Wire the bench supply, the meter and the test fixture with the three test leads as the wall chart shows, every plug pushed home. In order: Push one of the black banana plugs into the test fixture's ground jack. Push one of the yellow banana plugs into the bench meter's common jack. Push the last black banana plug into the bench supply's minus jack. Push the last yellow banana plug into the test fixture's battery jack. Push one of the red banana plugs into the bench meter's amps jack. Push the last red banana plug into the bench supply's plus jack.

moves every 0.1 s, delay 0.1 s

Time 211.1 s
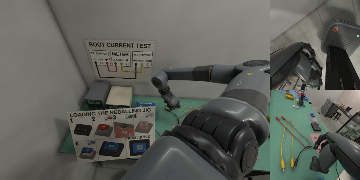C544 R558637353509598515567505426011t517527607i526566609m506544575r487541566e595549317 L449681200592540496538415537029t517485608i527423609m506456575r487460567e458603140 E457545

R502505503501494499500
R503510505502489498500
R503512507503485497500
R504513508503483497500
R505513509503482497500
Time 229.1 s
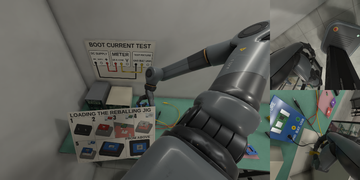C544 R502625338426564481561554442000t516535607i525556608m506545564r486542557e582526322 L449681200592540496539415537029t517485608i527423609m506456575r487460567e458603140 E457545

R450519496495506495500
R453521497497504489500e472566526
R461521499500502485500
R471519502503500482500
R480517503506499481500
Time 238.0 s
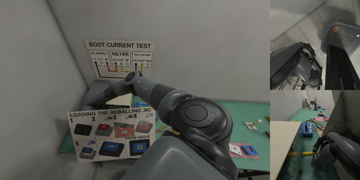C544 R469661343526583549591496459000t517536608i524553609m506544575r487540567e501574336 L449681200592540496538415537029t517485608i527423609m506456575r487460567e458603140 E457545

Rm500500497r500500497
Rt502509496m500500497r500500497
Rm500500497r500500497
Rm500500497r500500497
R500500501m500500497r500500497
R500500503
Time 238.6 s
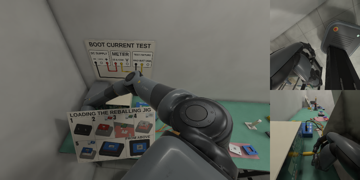C544 R469661343526583549591496459000t517537607i524552609m506544569r487540561e501574336 L449681200592540496538415537029t517485608i527423609m506456575r487460567e458603140 E457545

R500500505m500500497r500501498
R500500507
R501500507
R501500508m500501498r500501499
R501500510
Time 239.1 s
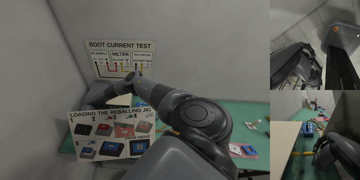C544 R469661345526583549591496459000t516538607i524552609m506544565r487541558e501574337 L449681200592540496538415537029t517485608i527423609m506456575r487460567e458603141 E457545

R501501511
R501501511r500501499
R501500510
R501499510
hold
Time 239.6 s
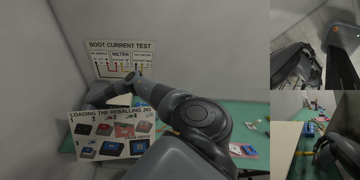C544 R469661347526583549591496459000t516538607i524552608m506545563r486542557e501574337 L449681201592540496538415537029t517485608i527423609m506456575r487460567e458603141 E457545

R501501509
hold
hold
hold
R501501504
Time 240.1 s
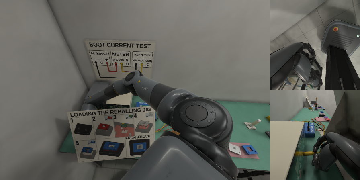C544 R469660347526583549591496459000t516538607i524552608m506545563r486543557e501574337 L449681201592540496538415537029t517485608i527423609m506456575r487460567e458603141 E457545

R501501500
R501501499
R500500499
hold
hold
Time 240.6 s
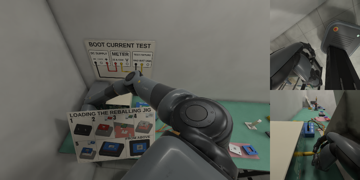C544 R469661346526583549591496459000t516538607i524551608m506545563r486543557e501574336 L449681200592540496538415537029t517485608i527423609m506456575r487460567e458603140 E457545

hold
Rt502507497i499493496m500500501r500500501
Rt501500499i500502499m500499505r500499504
Rt501492501i501511500m500499508r500500506
Rt501490500i501514500m500501507r500498508
Rt501490501i501511501m500500506r500498506
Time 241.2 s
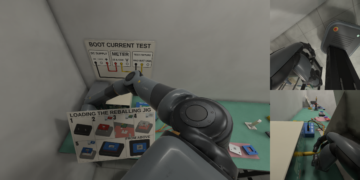C544 R469661346526583549591496459000t517535607i525555608m506544568r487542560e501574336 L449681200592540496538415537029t517485608i527423609m506456575r487460567e458602140 E457545

Rt500495500m500500504
Rt500499500i500501500
hold
R498494497501500500500e497494500
R495484492502499499500e490483500
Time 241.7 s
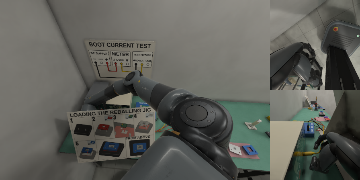C544 R469660346526583549591496459012t517527607i526566609m506544575r487540566e501574336 L449681200592540496538415537029t517485608i527423609m506456575r487460567e458603140 E457545

R495481491499501501500e492477503
R498485492492506503500e504483507
R502489495487510506500
R503491497486511507500
R502494499490508506500
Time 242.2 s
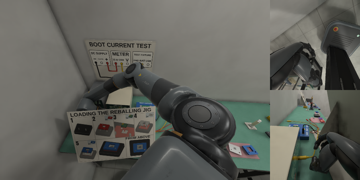C544 R468653341525589537587496451011t517527607i526566609m506544575r487540566e502565339 L449681200592540496538415537029t517485608i527423609m506456575r487460567e459603140 E457545

R501497500495504503500
R500499499
hold
hold
R502494500495504504500
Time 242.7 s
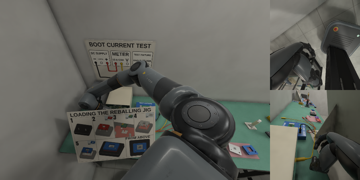C544 R468651341523593529584496446011t517527607i526566609m506544575r487540566e506565341 L449681200592540496538415537029t517485608i527423609m506456575r487460567e459603140 E457545

R505486499490507509500
R513476499489504512500
R521469500491499513500
R530466505495496512500
R538466510498494510500
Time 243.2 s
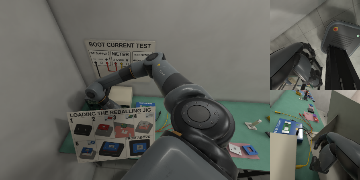C544 R474640340506599514582503443011t517527607i526566609m506544575r487540566e522558347 L449681200592540496538415537029t517485608i527423609m506456575r487460567e458603140 E457545

R543469513500494506500
R545474515501494503500
R547479515502494502500
R550482513502494501500
R551486511502494500500
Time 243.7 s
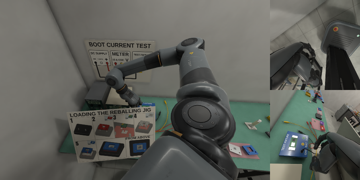C544 R498625348494598516588513454011t517527607i526566609m506544575r487540566e552543345 L449681200592540496538415537029t517485608i527423609m506456575r487460567e458603140 E457545

R552488510502495499500
R552491509502495498500
R552494509502495497500
R552497508501495497500
R553501507501495497500
